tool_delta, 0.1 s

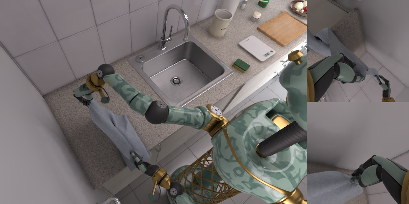R -232 664 392, -3 100 0, -100 -3 -2, 0, tips 12 31 105, 18 40 105, 3 39 105. L -44 724 206, -64 -53 56, 41 -85 -34, 0, tips 12 -34 105, 18 -39 104, 4 -39 105. Camera 1867, 4 85 52, 100 -5 0

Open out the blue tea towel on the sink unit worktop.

R499500490t506538477i495476484m502487492 L500509506500500500500t506461475i495524484m501511493
